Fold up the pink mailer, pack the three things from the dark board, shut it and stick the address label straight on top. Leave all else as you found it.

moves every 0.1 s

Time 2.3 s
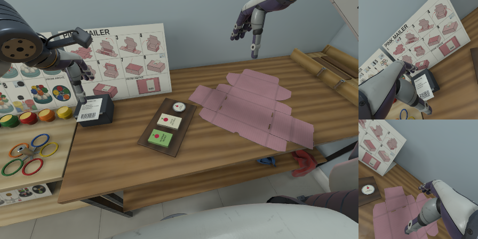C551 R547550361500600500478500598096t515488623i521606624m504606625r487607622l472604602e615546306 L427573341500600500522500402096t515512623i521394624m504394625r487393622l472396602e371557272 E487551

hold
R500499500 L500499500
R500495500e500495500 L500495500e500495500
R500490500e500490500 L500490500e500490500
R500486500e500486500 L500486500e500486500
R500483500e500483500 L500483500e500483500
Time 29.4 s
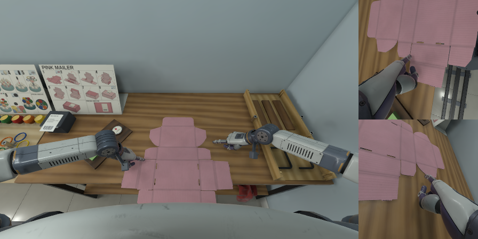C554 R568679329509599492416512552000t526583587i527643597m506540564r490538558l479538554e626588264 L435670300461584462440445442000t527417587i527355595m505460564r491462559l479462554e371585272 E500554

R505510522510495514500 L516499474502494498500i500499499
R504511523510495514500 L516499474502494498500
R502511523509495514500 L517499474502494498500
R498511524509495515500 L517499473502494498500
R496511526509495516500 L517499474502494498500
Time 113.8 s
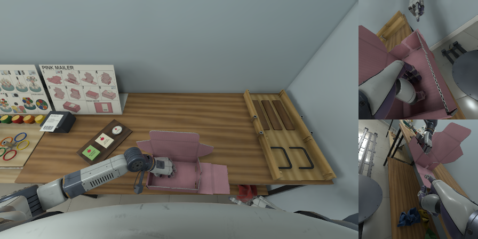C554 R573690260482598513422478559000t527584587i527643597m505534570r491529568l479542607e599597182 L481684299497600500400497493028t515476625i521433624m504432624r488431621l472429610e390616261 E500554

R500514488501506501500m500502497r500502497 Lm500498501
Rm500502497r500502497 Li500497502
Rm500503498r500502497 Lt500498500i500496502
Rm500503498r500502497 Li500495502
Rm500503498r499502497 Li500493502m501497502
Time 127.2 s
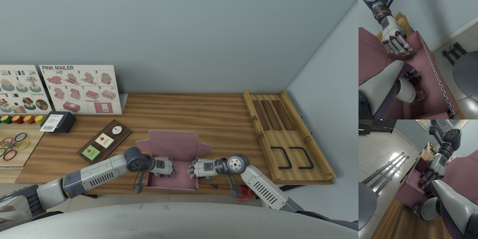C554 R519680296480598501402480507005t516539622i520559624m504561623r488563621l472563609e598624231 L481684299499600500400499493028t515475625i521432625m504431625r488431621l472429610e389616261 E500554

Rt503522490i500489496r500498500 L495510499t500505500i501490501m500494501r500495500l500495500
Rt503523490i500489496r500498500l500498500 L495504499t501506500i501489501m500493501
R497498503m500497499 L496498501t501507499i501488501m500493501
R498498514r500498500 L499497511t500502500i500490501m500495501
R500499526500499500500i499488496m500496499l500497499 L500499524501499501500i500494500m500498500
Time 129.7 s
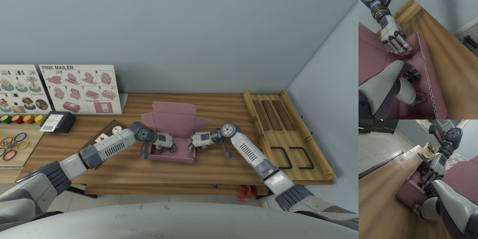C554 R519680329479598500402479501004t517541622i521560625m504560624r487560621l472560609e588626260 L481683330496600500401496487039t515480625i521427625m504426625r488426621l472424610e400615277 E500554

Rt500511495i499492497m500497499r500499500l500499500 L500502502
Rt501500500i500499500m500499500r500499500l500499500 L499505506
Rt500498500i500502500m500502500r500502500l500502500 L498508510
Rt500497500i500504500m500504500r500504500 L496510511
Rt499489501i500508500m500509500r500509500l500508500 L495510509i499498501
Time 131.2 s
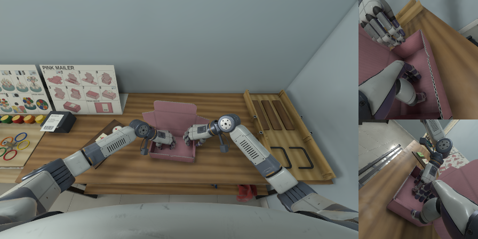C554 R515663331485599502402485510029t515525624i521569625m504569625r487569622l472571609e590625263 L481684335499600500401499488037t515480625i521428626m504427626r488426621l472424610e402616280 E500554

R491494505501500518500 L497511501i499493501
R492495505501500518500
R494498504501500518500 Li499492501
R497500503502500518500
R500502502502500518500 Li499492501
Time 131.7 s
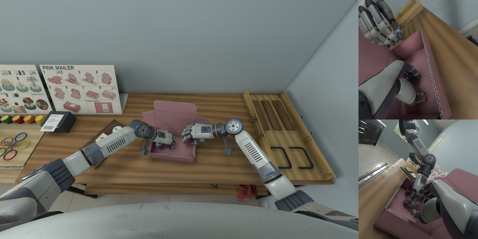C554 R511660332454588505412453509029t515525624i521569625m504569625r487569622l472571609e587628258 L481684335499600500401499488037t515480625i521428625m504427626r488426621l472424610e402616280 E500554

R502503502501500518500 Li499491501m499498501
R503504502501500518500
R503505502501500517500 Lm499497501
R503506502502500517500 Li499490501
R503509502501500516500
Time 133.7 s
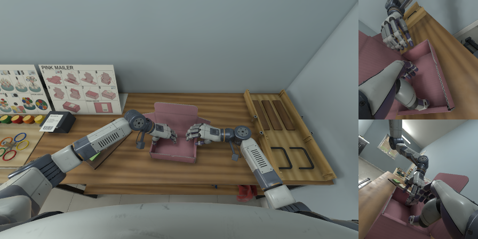C554 R514656331434574510427433515044t514509625i521569625m504569625r487569622l472571609e583631250 L479666335497600500401497487078t515498624i521402624m504408625r488409622l472409608e397611280 E500554

R516483497494512490500t501515500 L489468498500496500500i500511502
R517485499494512490500t501513499 L478482499499494499500
R518486500494512490500 L467491500499490499500
R518487498494512490500 L457496498500487499500i500501500
R517486498494512489500 L450497496501485498500
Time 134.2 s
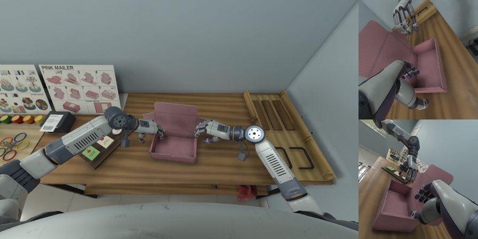C554 R525649330452587513422451539029t516524624i521569625m504569625r487569622l472571609e596626242 L463658334498600500405498470072t515497624i521410625m504410625r488409621l472408608e385604273 E500554

R517486498494512489500 L446499495501484498500
R517486499494513490500 L445502495500485499500
R517487499493513490500 L445504495500485500500
R517488499493512490500 L445505496500486500500
R518487500494512489500 L445505495500486500500
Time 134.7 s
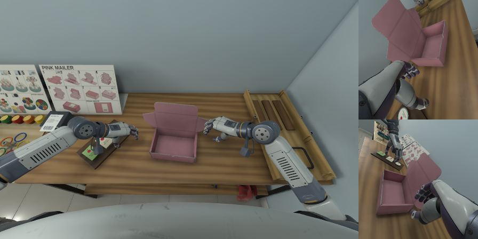C554 R535642330473596511426472561029t516525624i521569625m504569625r487569622l472571609e604621241 L433659332500600500417500445072t515497624i521410625m504410625r488409621l472408608e368591257 E500554

R518486500494512489500 L445506494500486500500
R517487499493512489500 L445506494500486500500
R517488499493512489500 L446506495500486500500
R518487500494512489500 L445506495499486501500
R518487500494512489500 L445506495500487501500
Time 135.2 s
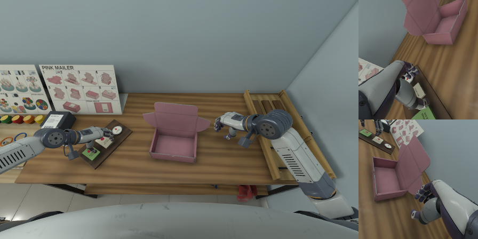C554 R546635329494600503439494579029t516525624i521569625m504569625r487569622l472571609e607618246 L404662329500600500434500425072t515497624i521410625m504410625r488409621l472408608e360576246 E500554

R513490500495510492500 L445506495500487500500
R506496500497505496500 L444506494500486500500
L457504496500489500500
R500500500 L480502498
L496501499
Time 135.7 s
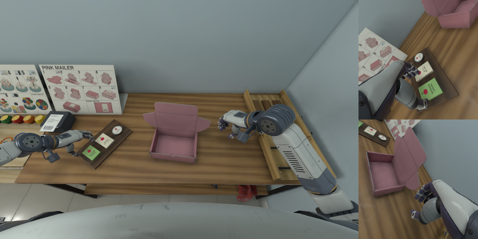C554 R548633329500600500444500583029t516525624i521569625m504569625r487569622l472571609e607617249 L384664327501600500448500415072t515497624i521410625m504410625r488409621l472408608e358567243 E500554

L501500500500500501500
hold
L500500500
L499509499
L499523499500499500500
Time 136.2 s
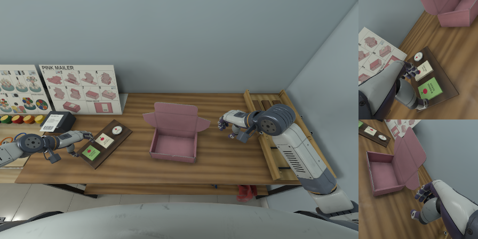C554 R548633329500600500444500583029t516525624i521569625m504569625r487569622l472571609e607617249 L383666327500600500448500415072t515497624i521410625m504410625r488409621l472408608e358568243 E500554

L500531500e506526503
L499530501
L499526501500500500500
L500523499
L501516500
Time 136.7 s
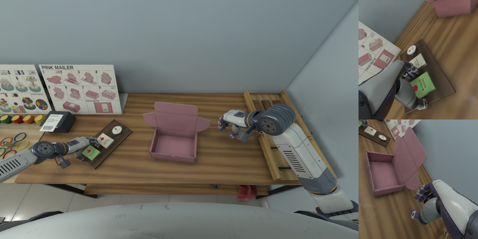C554 R548632329500600500444500583029t516525624i521569625m504569625r487569622l472571609e607617249 L383681327500600500449500414072t515497624i521410625m504410625r488409621l472408608e362581244 E500554

L501507500
hold
L500500500
hold
Lt500487500i500512500m500512500r500512500l500515501
hold
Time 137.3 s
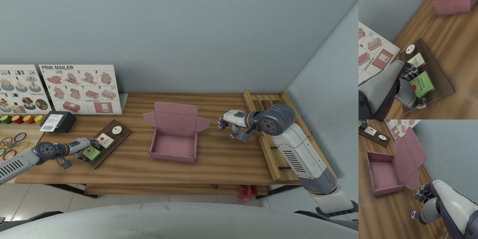C554 R548632329500600500444500583029t516525624i521569625m504569625r487569622l472571609e607617250 L383682327500600500449500414058t515490624i521417626m504416625r488416622l472417609e363583244 E500554

Lt500488500i500511500m500512500r500512500l500507500
Lt500499500i500500499m500499500r500505500l500501500
Lt500492500i500502500m500499500r500501500
Lt501484498i500505499m500501499r500501500
Lt501482498i500507500m500503500
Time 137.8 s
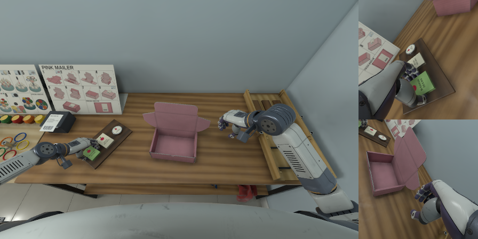C554 R548632329500600500444500583029t516525624i521569625m504569625r487569622l472571609e607617250 L383682327500600500449500414051t516485624i521420625m504419625r488420622l472421609e363583244 E500554

Lt500482497i500511499m500506499l500502500
Lm500507499l500503500
hold
Lm500506499r500503499
hold
hold
L499500499
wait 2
L500500500
hold
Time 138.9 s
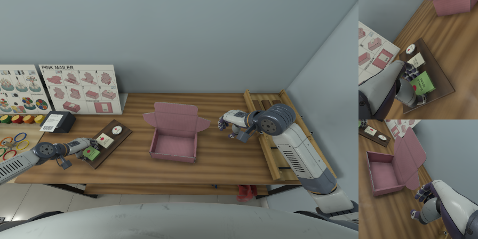C554 R548632329500600500444500583029t516525624i521569625m504569625r487569622l472571609e607617249 L383682327500600500449500414050t516485624i521420625m504420625r487420621l472424609e363583244 E500554

L500496500
L500479500
L501463500
L506460501500499500500t499483497
L513469501500498500500
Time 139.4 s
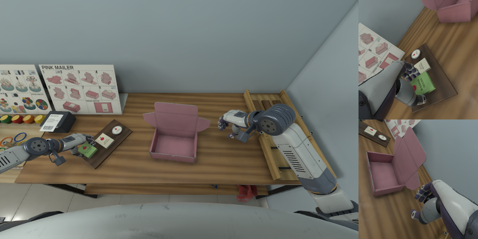C554 R548632329500600500444500583029t516525624i521569625m504569625r487569622l472571609e607617250 L384669327500600500449500414050t515485624i521420625m504420625r487420621l472424609e359572244 E500554

L522478503500496500500
L530486505499495500500
L536492505499494499500
L540496506500493499500
L545497506500492500500
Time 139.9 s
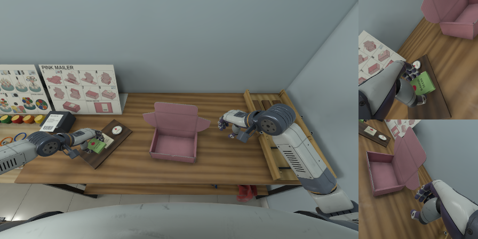C554 R548632329500600500444500583029t516525624i521569625m504569625r487569622l472571609e607617249 L401662329500600499457500410050t515485624i521421625m504420625r487420621l472424609e359571245 E500554

L549497507500491500500
L552497509501490500500
L553497509501490500500
L553497508500491500500
L552497508500491500500
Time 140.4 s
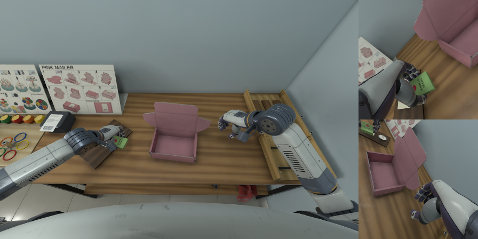C554 R548632329500600500444500583029t516525624i521569625m504569625r487569622l472571609e607617250 L428660333500600500474500404050t515485624i521421625m504420625r487420621l472424609e369595248 E500554

L553497507500491500500
L553498506500492500500
L554499504500495500500
L554500502500497501500
L553500500500498501500e542527518
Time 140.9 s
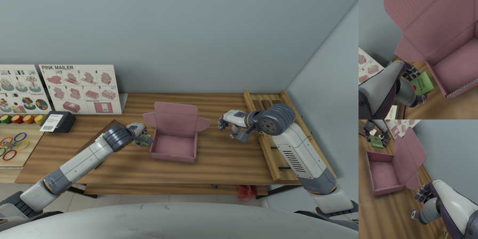C554 R548632329500600500444500583029t516525624i521569625m504569625r487569622l472571609e607617250 L457660335500600500486500401050t515485624i521421625m504420625r487420621l472424609e390617256 E500554

L554501498e541523517
L554501497e542520515
L554501497e543518514
L554501498e545515514
L553501497e545512512
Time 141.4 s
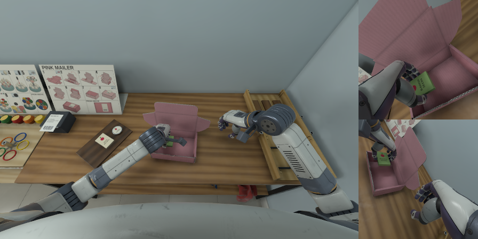C554 R548633329500600500444500583029t516525624i521569625m504569625r487569622l472571609e607617249 L486660334500600500487500401050t515485624i521421625m504420625r487420621l472424609e414628265 E500554

L548503498e540508510
L538507499
L527514500
L516521501
L508530502
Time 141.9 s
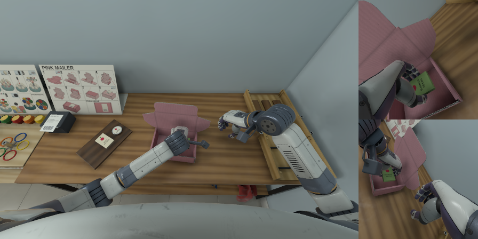C554 R548633329500600500444500583029t516525624i521569625m504569625r487569622l472571609e607617249 L504666334499600500487499401050t515485624i521421625m504420625r487420621l472424609e430631267 E500554

L503537504
L500537504
L500531501
L500521500e499501498
L500509500
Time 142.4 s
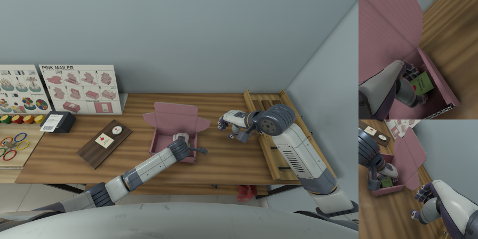C554 R548633329500600500444500583029t516525624i521569625m504569625r487569622l472571609e607617249 L505683335500600499487499401050t515485624i521421625m504420625r487420621l472424609e431632265 E500554

hold
hold
Lt499491499i500505500m500503500r501501500
Lt500501500i500501500m500501500r500500501
Lt500502500i500498500m500498500r500498500l500498500
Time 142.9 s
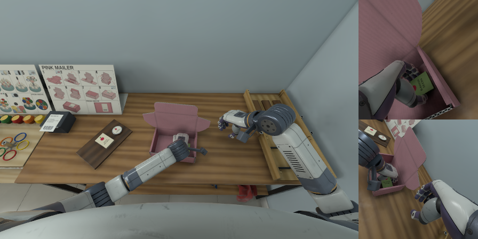C554 R548633329500600500444500583029t516525624i521569625m504569625r487569622l472571609e607617249 L505683335500600500487500401051t515486624i521420626m504420625r488420622l472424609e431632265 E500554

Lt500504500i500496500m500496500r500496500l500495500
Lt500510500i500489500m500489500r500490500l500487500
Lt500511500i500490500m500490500r500490500l500486499
Lt500507500l501492499
Ll500496499
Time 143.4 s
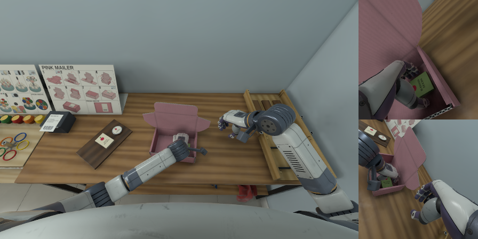C554 R548633329500600500444500583029t516525624i521569625m504569625r487569622l472571609e607617249 L505683335500600500487500401074t515498624i521409626m504409625r488409622l473408608e431632265 E500554

hold
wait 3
L500489499
L499468497
L498456496
L496456497e494496507
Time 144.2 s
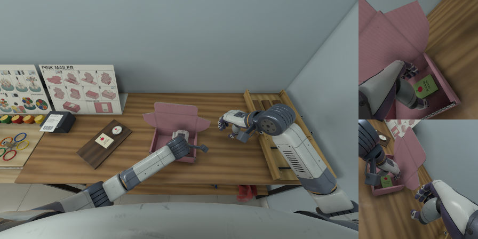C554 R548633329500600500444500583029t516525624i521569625m504569625r487569622l472571609e607617249 L505672334500600500487500401075t515498624i521408626m504408625r488408622l473408608e430632266 E500554

L491466498500500500500e492496507
L485477499
L476486500
L467492501
L458497501
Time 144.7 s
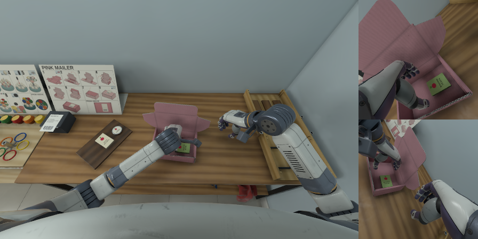C554 R548633329500600500444500583029t516525624i521569625m504569625r487569622l472571609e607617249 L494660333500600500487500401075t515498624i521408626m504408625r488408622l473408608e421630266 E500554

L452499502
L449499502e456486489
L449499502e456483489
L449500503e458481487
L449500505e461479487
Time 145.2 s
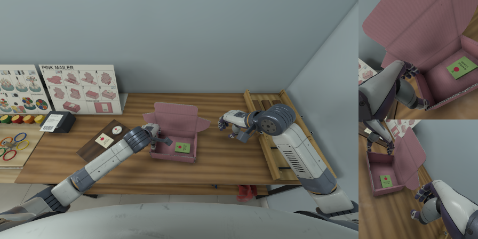C554 R548633329500600500444500583029t516525624i521569625m504569625r487569622l472571609e607617249 L468660335500600500486500401075t515498624i521408626m504408625r488408622l473408608e399622260 E500554

L450500509e464477489
L451501513500499500500e469477493
L453502518
L454503522
L455504524500499500500
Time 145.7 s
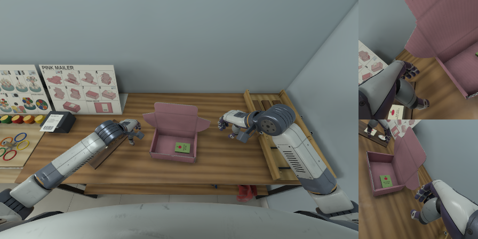C554 R548633329500600500444500583029t516525624i521569625m504569625r487569622l472571609e607617249 L442661343500600500487500401075t515498624i521408626m504408625r488408622l473408608e383611256 E500554

L455504525
L456504525500499500500
L456504525500499500500
L455504525
L456504525501499500500
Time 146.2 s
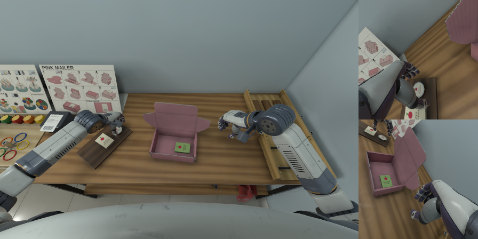C554 R548633329500600500444500583029t516525624i521569625m504569625r487569622l472571609e607617249 L418663357500600499489499401075t515498624i521408626m504408625r488408622l473408608e377603260 E500554

L466503519
L484501508500499500500
hold
hold
L501500500
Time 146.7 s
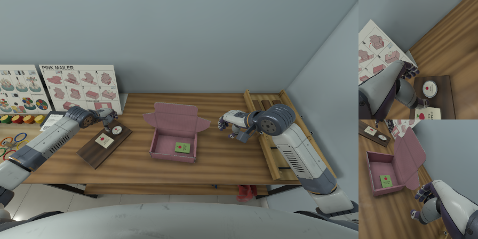C554 R548633329500600500444500583029t516525624i521569625m504569625r487569622l472571609e607617249 L409664362500600500490500401075t515498624i521408626m504408625r488408622l473408608e376601262 E500554

L501509500
L501523501
L501531500
L500530500
L500526500
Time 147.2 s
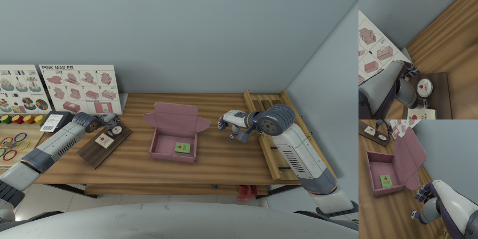C554 R548633329500600500444500583029t516525624i521569625m504569625r487569622l472571609e607617249 L409675362500600500490500401075t515498624i521408626m504408625r488408622l473408608e380606262 E500554

L500523500
L500517500
hold
hold
hold
hold
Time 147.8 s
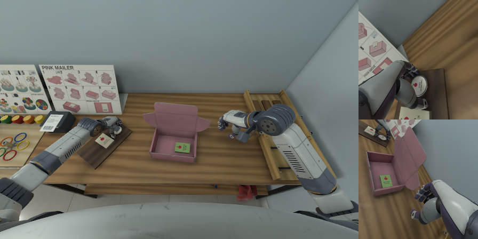C554 R548633329500600500444500583029t516525624i521569625m504569625r487569622l472571609e607617249 L409682362500600500490500401075t515498624i521408626m504408625r488408622l473408608e383608263 E500554

Lt500494500i500505500m500506500r500506500l500505501
Lt500488500i500511500m500512500r500512500l500512501
Lt500488500i500511500m500512500r500512500l500511500
Lt500490500i500510500m500506500r500505500l500507499
Lt501497500i500501500m500501500r500504500l499501499
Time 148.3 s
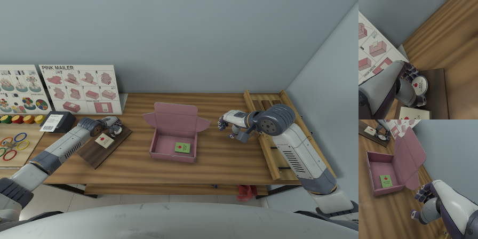C554 R548633329500600500444500583029t516525624i521569625m504569625r487569622l472571609e607617249 L409682362500600500490500401053t515488625i521420626m504419626r488420622l473421609e383608263 E500554

Lt501491499i500503499m500502499
Lt501484498i500506499m500504499
Li500507499
Lt500483498i499511499m501508499r500503500l500503500
hold
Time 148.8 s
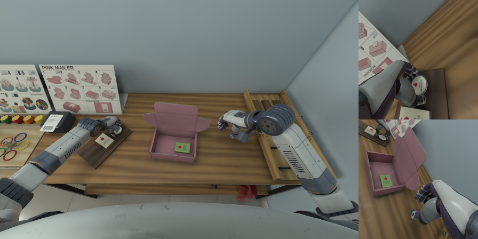C554 R548633329500600500444500583029t516525624i521569625m504569625r487569622l472571609e607617249 L409682362500600500490500401051t515485624i521419625m504419625r488424622l472422609e383608263 E500554

Lr500503500
Lm500508499
hold
L500497500
L500479500
L501461499
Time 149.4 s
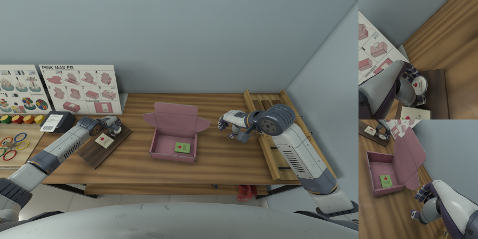C554 R548633329500600500444500583029t516525624i521569625m504569625r487569622l472571609e607617249 L409678362500600500490500401051t515486625i521420625m504420626r488426622l472424609e381607262 E500554

L506459496
L512469492e489488496
L520479488500501500500
L529486483
L538492476
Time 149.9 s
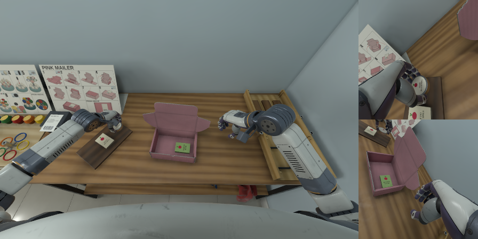C554 R548633329500600500444500583029t516525624i521569625m504569625r487569622l472571609e607617249 L418663356500600500489500401051t515486625i521420625m504420626r488426622l472424609e377603259 E500554

L544494473500501500500
L546496471
L547497471500501500500
L549498473500502500500
L551498477
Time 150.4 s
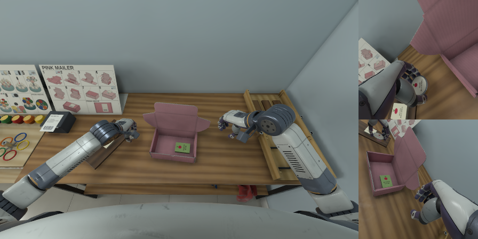C554 R548633329500600500444500583029t516525624i521569625m504569625r487569622l472571609e607617249 L442661341500600501487501401051t515486625i521420625m504420626r488426622l472424609e383611255 E500554

L552499483
L554500489e534524513
L555501495
L554502499
L548505501
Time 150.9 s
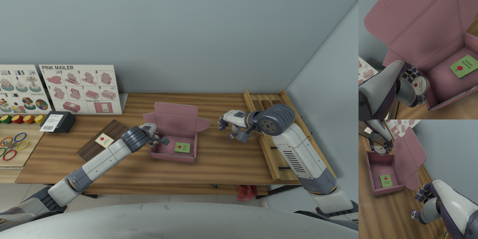C554 R548633329500600500444500583029t516525624i521569625m504569625r487569622l472571609e607617249 L471661336500600501487501401051t515486625i521420625m504420626r488426622l472424609e402624260 E500554

L538509501
L525517501
L514525502
L506534504
L502540505e505503497
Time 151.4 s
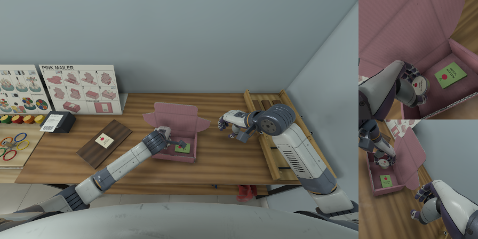C554 R548633329500600500444500583029t516525624i521569625m504569625r487569622l472571609e607617249 L483672337500600500487500401051t515486625i521420625m504420626r488426622l472424609e414629262 E500554

L501537503
L500527501
L500515499
L499505499500500500500
hold
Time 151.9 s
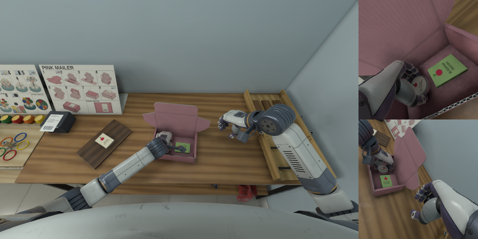C554 R548633329500600500444500583029t516525624i521569625m504569625r487569622l472571609e607617250 L484683338500600500487500401051t515486625i521420625m504420626r488426622l472424609e415630261 E500554

L499502500
L500500500
L500500500
hold
hold
L500500500
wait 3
Lt500483497i500509499
Lt500492499i500504500m500503499
Lt500501500i500499500m500499500
Lt500502500i500498500m500498500r500497500l500497500
Lt500504500i500496500m500496500r500495500l500495500
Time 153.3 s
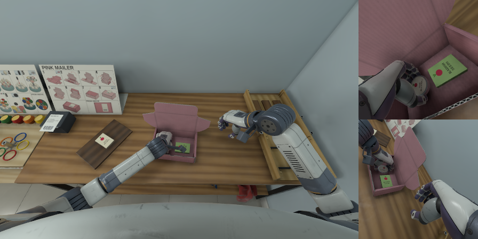C554 R548633329500600500444500583029t516525624i521569625m504569625r487569622l472571609e607617249 L484683338500600500487500401054t514488624i521418625m503418626r488426622l472423609e415630261 E500554

Lt500512500i500489500m500489500r500486500l500486500
Li500491500m500491500r500485500l500485499
Lt501507500r500488500
Lt501501500m501499500
hold
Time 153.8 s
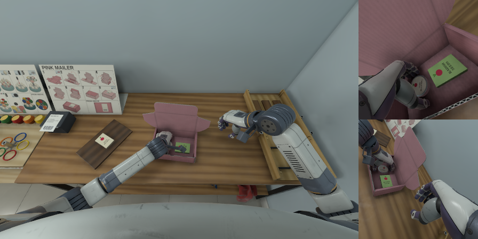C554 R548633329500600500444500583029t516525624i521569625m504569625r487569622l472571609e607617249 L484683338500600500487500401075t515499625i521408625m504408626r488408622l473408608e415630261 E500554

hold
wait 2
L500486499
L499465497
L496455496
L494457495
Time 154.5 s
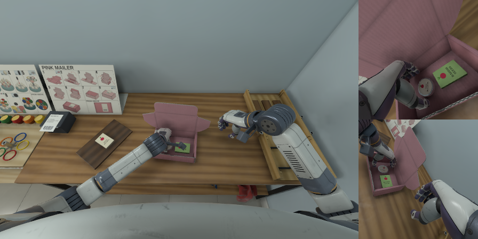C554 R548633329500600500444500583029t516525624i521569625m504569625r487569622l472571609e607617249 L483671337500600500487500401075t515498625i521408625m504408626r488408622l473408608e413629261 E500554

L488467496
L481478498e481491502
L471489499
L459495500
L450498499500501500500
